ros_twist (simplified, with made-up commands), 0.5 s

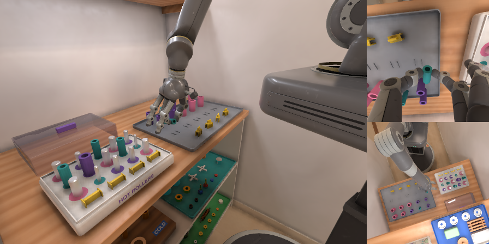R 506 213 94, 16 7 -98, -27 96 2, 18, tips 0 -23 176, 30 95 176, 0 18 178, -30 95 176. Base. Camera -97 494 392, 79 -44 -43, -49 -87 -2

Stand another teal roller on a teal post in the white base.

twist: {linear: {x: -0.021, y: 0.110, z: 0.058}, angular: {x: -0.14, y: 0.84, z: -0.39}}
gripper: {position: 0.002}
thumb: {thumb_x: 0.000, thumb_y: 0.013, thumb_z: -0.006}
index: {index_x: 0.000, index_y: 0.000, index_z: 0.000}
middle: {middle_x: 0.000, middle_y: -0.020, middle_z: -0.010}
ring: {ring_x: 0.000, ring_y: 0.000, ring_z: 0.000}
cmd_vel: {linear: {x: 0.000, y: 0.000}, angular: {z: 0.000}}
